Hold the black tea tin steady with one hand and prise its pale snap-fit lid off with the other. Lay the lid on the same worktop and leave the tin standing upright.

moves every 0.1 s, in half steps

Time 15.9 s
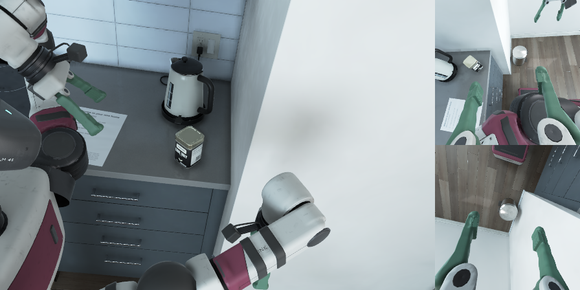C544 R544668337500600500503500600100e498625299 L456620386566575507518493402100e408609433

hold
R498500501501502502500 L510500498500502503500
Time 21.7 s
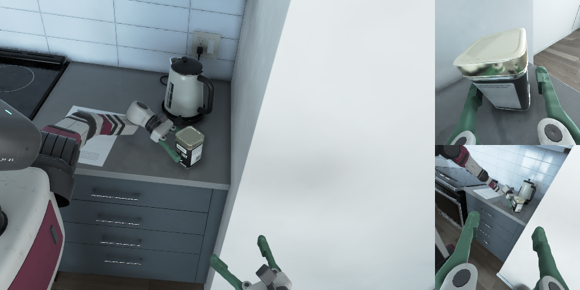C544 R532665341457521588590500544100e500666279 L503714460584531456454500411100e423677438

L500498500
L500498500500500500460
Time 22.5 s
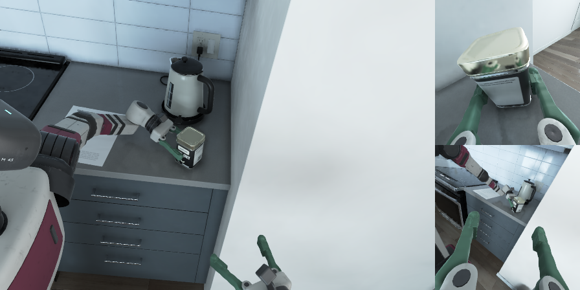C544 R532665341457521588590500544100e500666279 L503714460584531455453500412074e424677438

L500500500500500500490
L500500500500500500490
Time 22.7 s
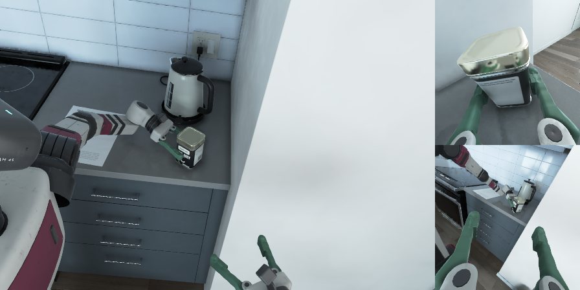C544 R532665341457521588590500544100e500666279 L503714460584531456453500412073e424677438

L500500500500500500490
hold
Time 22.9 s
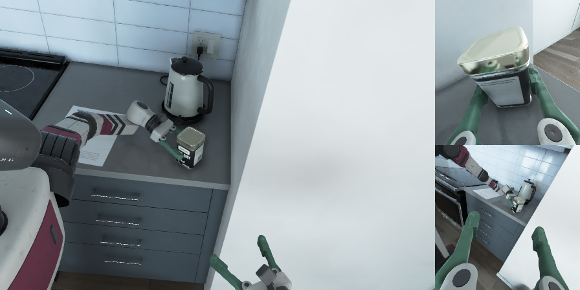C544 R532665341457521588590500544100e500666279 L503714460584531456453500412073e424677438

hold
hold
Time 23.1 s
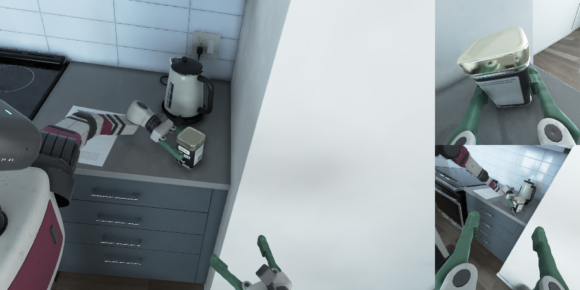C544 R532665341457521588590500544100e500666279 L503714460584531456453500412073e424677438

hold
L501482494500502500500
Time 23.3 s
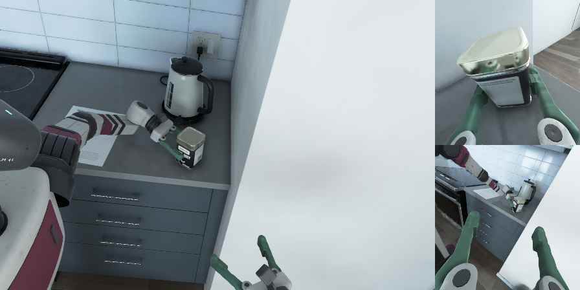C544 R532665341457521588590500544100e500666279 L503714460584531456453500412073e424677438

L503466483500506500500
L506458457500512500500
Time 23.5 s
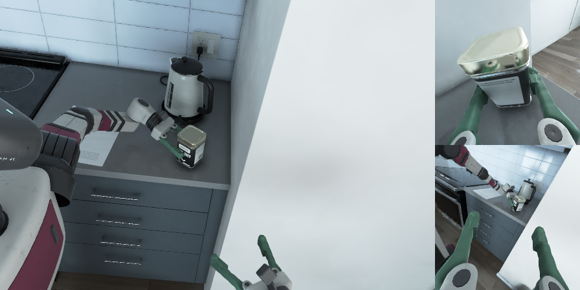C544 R532665342457521588590500544100e500666279 L504710458583531453451500413073e422674439

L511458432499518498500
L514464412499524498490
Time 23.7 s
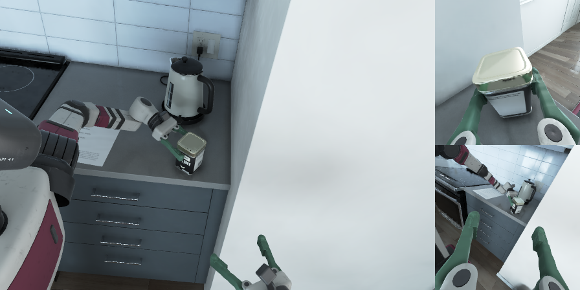C544 R532665341457521588590500544100e500666279 L505705449579531447444500417075e418670441

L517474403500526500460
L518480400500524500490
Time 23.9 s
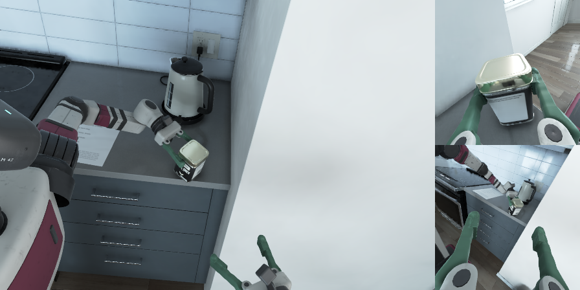C544 R532665341457521588590500544100e500666279 L507703441575531441438500421075e418667442

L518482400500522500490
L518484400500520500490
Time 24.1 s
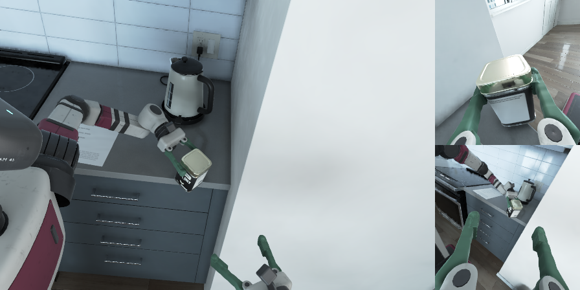C544 R532665341457521588590500544100e500666279 L509702430570531435432500427074e418666442

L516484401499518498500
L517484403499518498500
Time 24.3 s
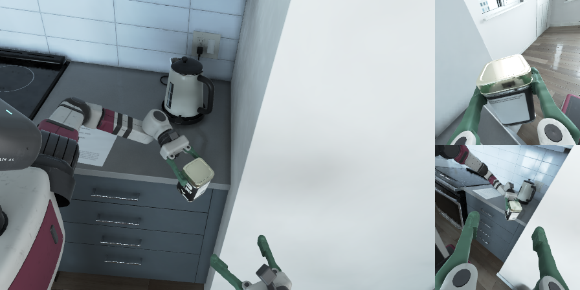C544 R532665341457521588590500544100e500666279 L511700416564531430426500433074e419668442

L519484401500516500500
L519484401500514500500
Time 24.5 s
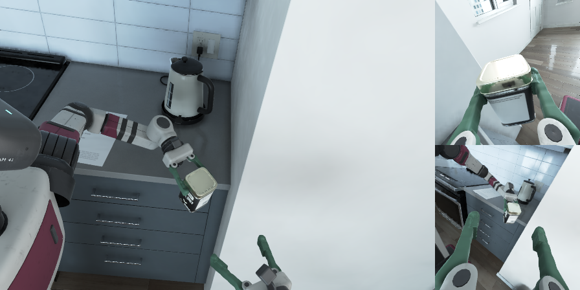C544 R532665341457521588590500544100e500666279 L513698405560531426422500437074e421671441

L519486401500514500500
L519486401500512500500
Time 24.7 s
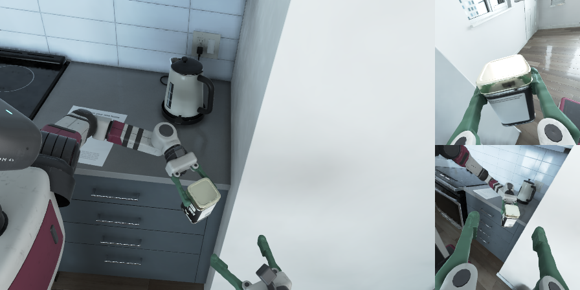C544 R532665341457521588590500544100e500666279 L515697394556531423419500441073e424676439

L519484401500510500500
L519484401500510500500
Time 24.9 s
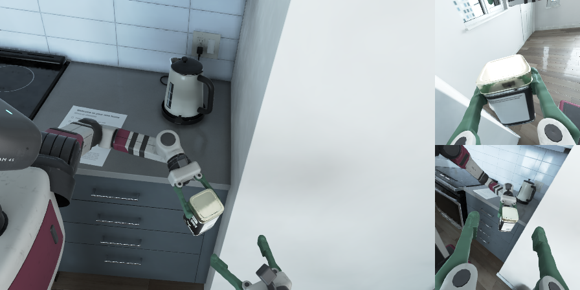C544 R532665341457521588590500544100e500666279 L517695383553531421417500444073e428681436

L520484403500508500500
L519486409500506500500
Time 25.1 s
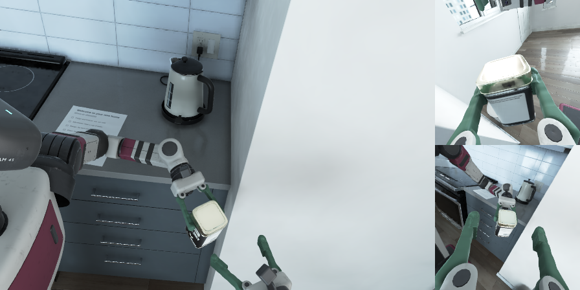C544 R532665341457521588590500544100e500666279 L520693373551531420416501446073e433688432

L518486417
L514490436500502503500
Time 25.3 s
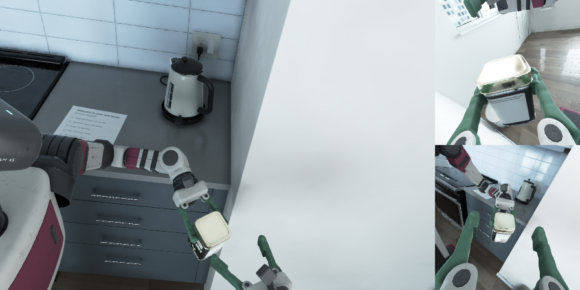C544 R532665341457521588590500544100e500666279 L521692364551531419415501447073e438693427

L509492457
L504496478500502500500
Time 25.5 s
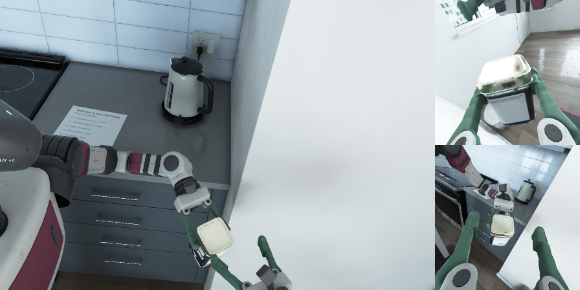C544 R532665341457521588590500544100e500666279 L522692361550531419415500447073e442695424

hold
hold
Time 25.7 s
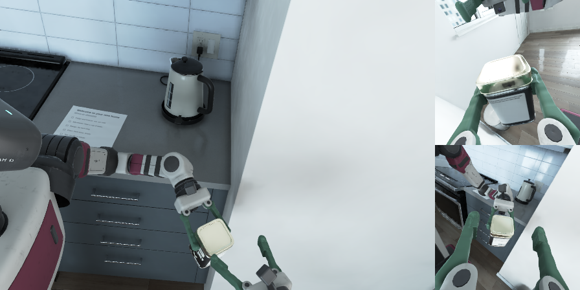C544 R532665341457521588590500544100e500666279 L522692360550531419415500448073e442696423

L497500517
L494502536
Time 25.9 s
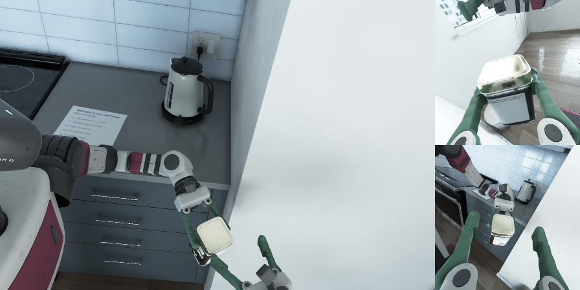C544 R532665341457521588590500544100e500666279 L522692363549531419415500448073e442695424

L487502558497498500500
L483502577497496500500
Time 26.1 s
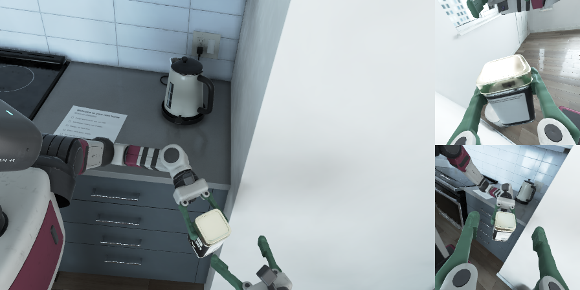C544 R532665341457521588590500544100e500666279 L520692370550530419415500447073e438692428

L483502590498494497500
L482502596495492496500
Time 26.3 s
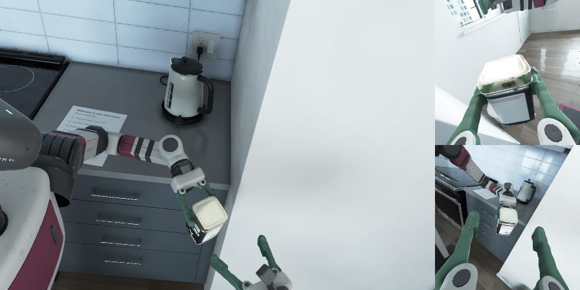C544 R532665341457521588590500544100e500666279 L518692380552529420416500445073e433686433

L481502599495490496500
L481504599495488496500
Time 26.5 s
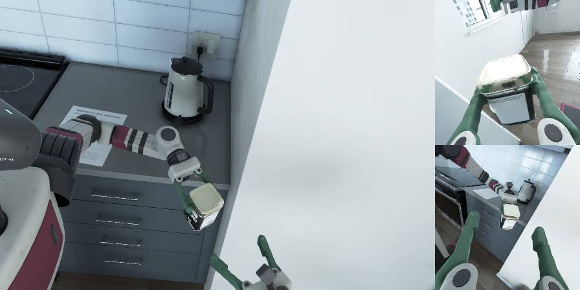C544 R532665341457521588590500544100e500666279 L516692391555527421418500442073e427679437

L483504597495488496500
L483502597495486496500
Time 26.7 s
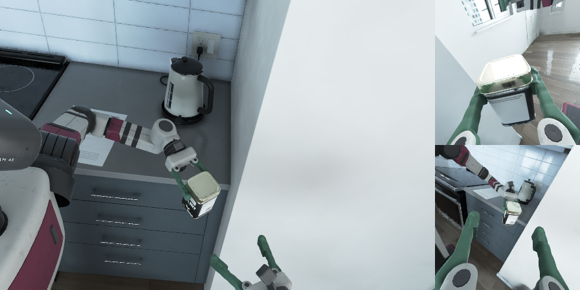C544 R532665341457521588590500544100e500666279 L515693399558525423420500440073e423673440

L481504599495486496500
L481504599494484495500
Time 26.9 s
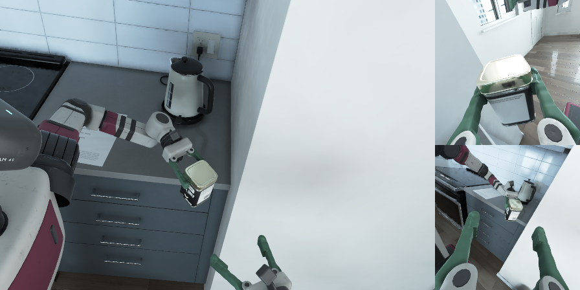C544 R532665341457521588590500544100e500666279 L512693413564522426424500435073e420668441

L481504599494482495500
L481506599494482495500
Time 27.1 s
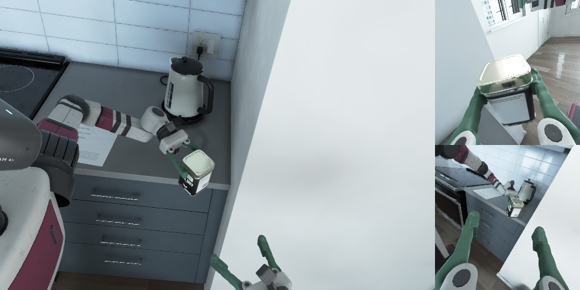C544 R532665341457521588590500544100e500666279 L510694424569520430429500430073e418666442

L482508600495480493500
L482512600495478493500
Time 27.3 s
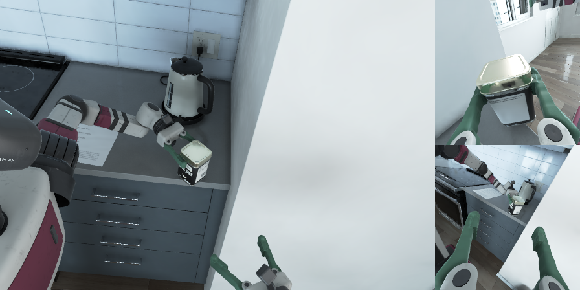C544 R532665341457521588590500544100e500666279 L508695435575517436435500424073e417666442

L481514599495478493500
L482518593494476492500
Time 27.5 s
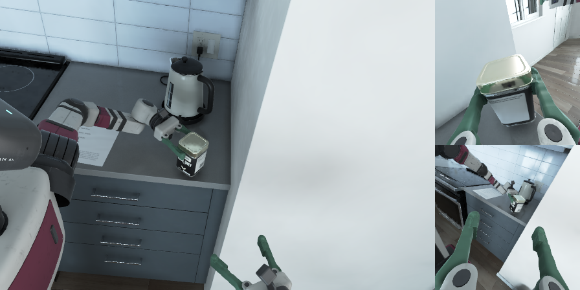C544 R532665341457521588590500544100e500666279 L507696443579515440439501421073e418668441

L486520578494478495500
L489522561495482496500
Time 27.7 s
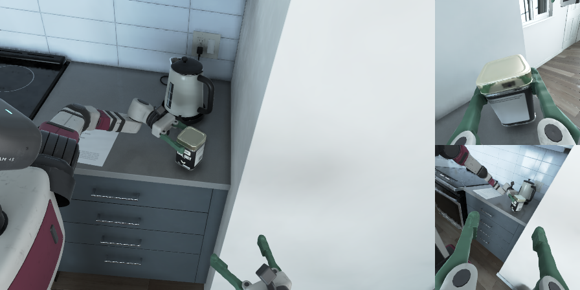C544 R532665341457521588590500544100e500666279 L505698452584512447446500416073e419672440

L493520542498486497500
L496518525499492498500
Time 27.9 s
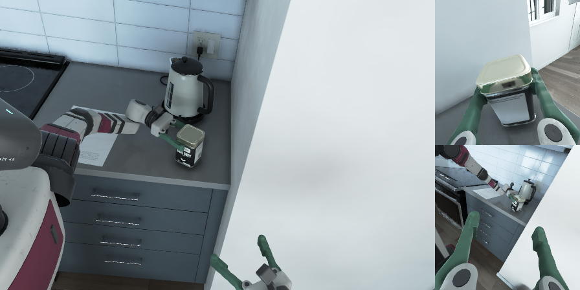C544 R532665341457521588590500544100e500666279 L504701458587510452451500413073e421675439

L498520514499496498500
L499520508499496498527
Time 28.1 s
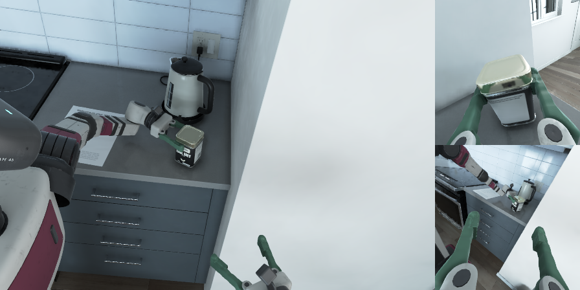C544 R532665341457521588590500544100e500666279 L504703459587509452452500412073e424678438

L500514503
hold
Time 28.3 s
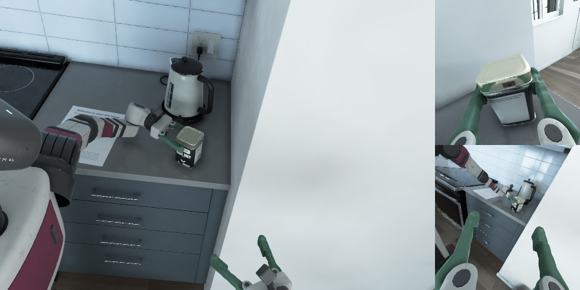C544 R532665341457521588590500544100e500666279 L504704460588509453453500412078e425679437

hold
hold
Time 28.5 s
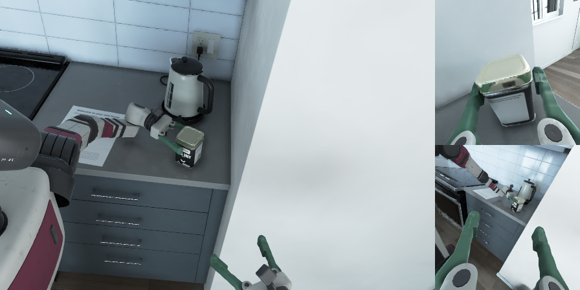C544 R532665341457521588590500544100e500666279 L504704460588509453453500412090e425679437

hold
hold
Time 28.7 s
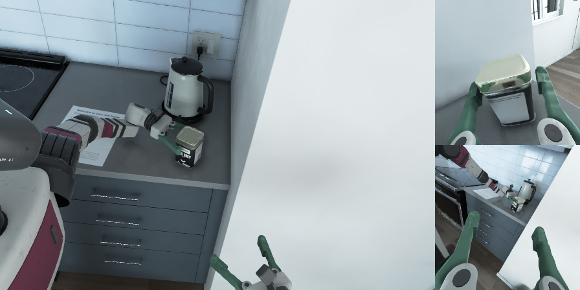C544 R532665341457521588590500544100e500666279 L504704460588509453453500412100e425679437

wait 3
L498510501503500505500
L498520501506500513500
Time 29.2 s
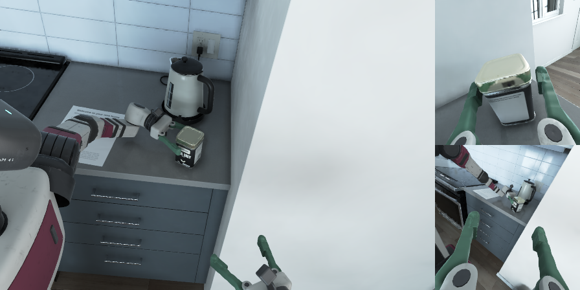C544 R532665341457521588590500544100e500666279 L504705460588511454453500412100e425679437

L498530501511500519500
L498536501513500522500
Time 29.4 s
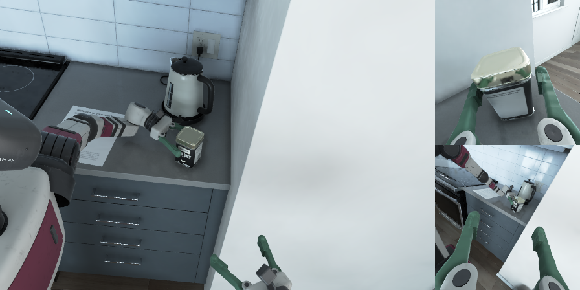C544 R532665341457521588590500544100e500666279 L503709460587518454453500412100e424678437

L497532500511500519500
L497524500508500514500
